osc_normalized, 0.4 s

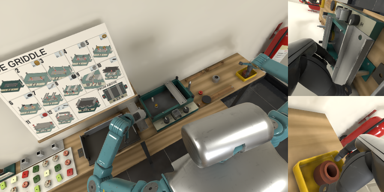R 452 -673 20, 0 0 -100, 50 -86 1, 39, tips 15 9 124, 15 84 126, 7 43 74. L 492 147 118, 57 0 -82, 0 100 0, 30, tips 16 -15 124, 15 -75 125, 6 -45 63. Base. Camera 71 209 912, 54 -16 -83, -45 -88 -12

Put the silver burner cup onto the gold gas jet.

[0.119, 0.328, 0.168, 0.004, 0.003, 0.207, 0.18, 0.000, 0.000, 0.000, 0.000, 0.000, 0.000, 0.000, 0.000, 0.000, 0.000, 0.000, 0.000, 0.000, 0.000, 0.000, 0.70, 0.000, 0.000, 0.000, 0.000, 0.000, 0.000, 0.000, 0.000, 0.000, 0.000, 0.000, 0.000]
